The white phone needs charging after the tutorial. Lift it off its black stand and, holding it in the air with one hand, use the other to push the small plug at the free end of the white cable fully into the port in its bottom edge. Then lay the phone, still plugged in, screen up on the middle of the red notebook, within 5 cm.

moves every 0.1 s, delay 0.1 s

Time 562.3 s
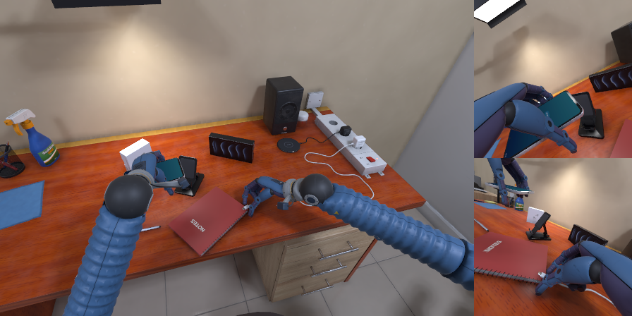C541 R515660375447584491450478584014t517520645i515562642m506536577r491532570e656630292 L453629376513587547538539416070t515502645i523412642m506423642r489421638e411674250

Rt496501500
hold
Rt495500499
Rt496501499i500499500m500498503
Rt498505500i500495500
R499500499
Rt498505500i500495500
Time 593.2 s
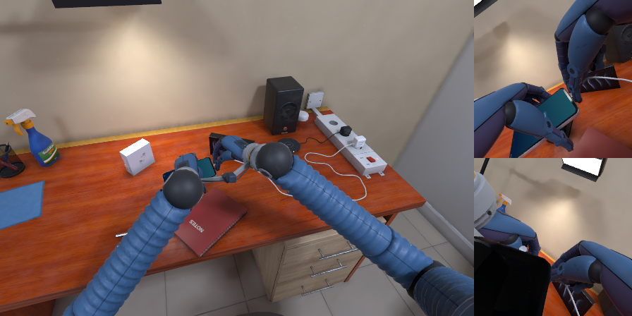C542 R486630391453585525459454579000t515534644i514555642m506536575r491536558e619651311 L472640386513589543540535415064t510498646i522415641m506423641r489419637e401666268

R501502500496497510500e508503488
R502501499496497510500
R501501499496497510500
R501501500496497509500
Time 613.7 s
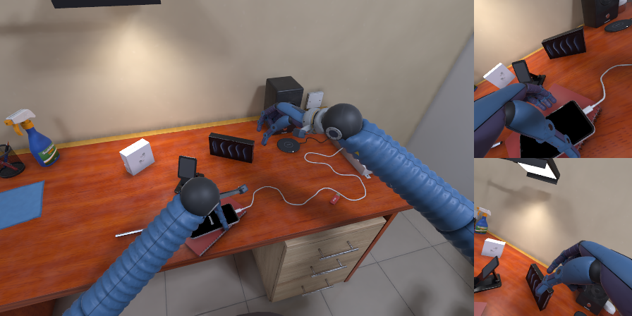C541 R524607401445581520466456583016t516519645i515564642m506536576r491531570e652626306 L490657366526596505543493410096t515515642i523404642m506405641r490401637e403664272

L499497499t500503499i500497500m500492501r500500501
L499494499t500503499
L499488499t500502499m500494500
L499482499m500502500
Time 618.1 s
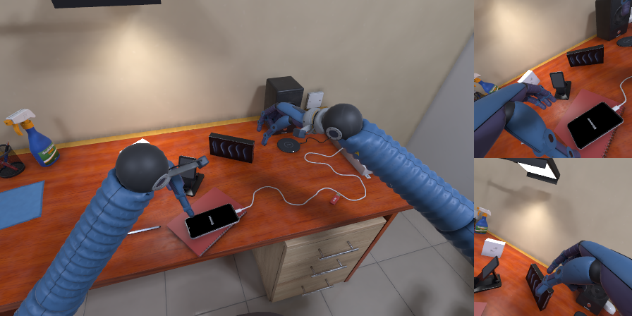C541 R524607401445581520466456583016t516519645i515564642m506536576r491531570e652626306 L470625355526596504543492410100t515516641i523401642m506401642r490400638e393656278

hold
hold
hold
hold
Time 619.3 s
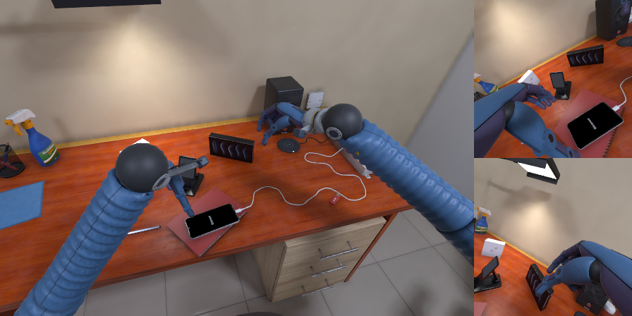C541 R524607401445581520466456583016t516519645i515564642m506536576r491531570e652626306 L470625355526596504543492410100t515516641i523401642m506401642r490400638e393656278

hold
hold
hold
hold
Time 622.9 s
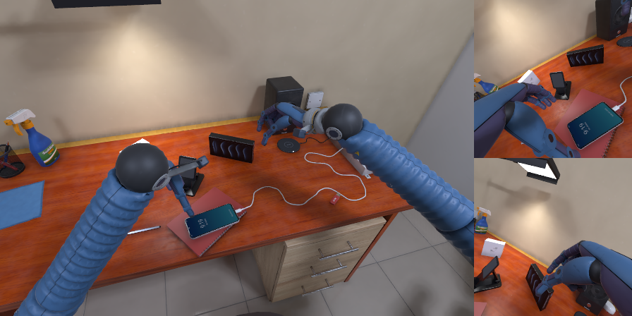C541 R524607401445581520466456583016t516519645i515564642m506536576r491531570e652626306 L470625355526596504543492410100t515516641i523401642m506401642r490400638e393656278

hold
hold
hold
hold
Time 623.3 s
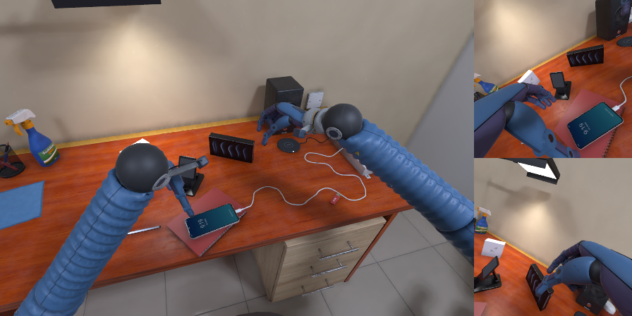C541 R524607401445581520466456583016t516519645i515564642m506536576r491531570e652626306 L470625355526596504543492410100t515516641i523401642m506401642r490400638e393656278

hold
hold
hold
hold
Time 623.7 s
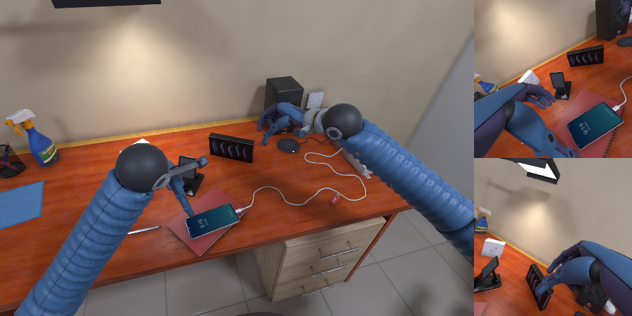C541 R524607401445581520466456583016t516519645i515564642m506536576r491531570e652626306 L470625355526596504543492410100t515516641i523401642m506401642r490400638e393656278

hold
hold
hold
hold
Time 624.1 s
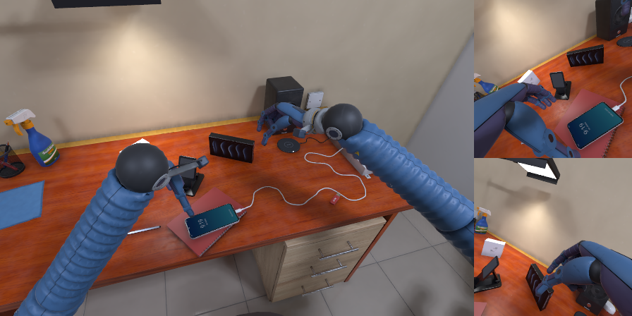C541 R524607401445581520466456583016t516519645i515564642m506536576r491531570e652626306 L470625355526596504543492410100t515516641i523401642m506401642r490400638e393656278

hold
hold
hold
hold
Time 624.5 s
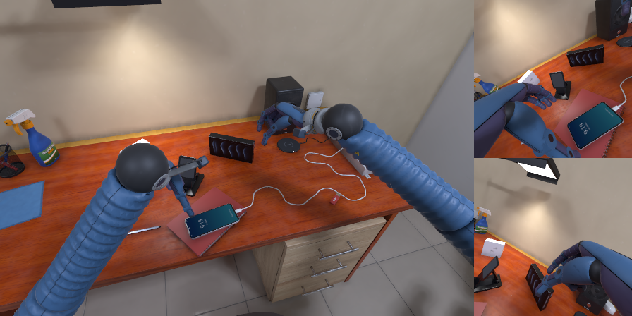C541 R524607401445581520466456583016t516519645i515564642m506536576r491531570e652626306 L470625355526596504543492410100t515516641i523401642m506401642r490400638e393656278

done
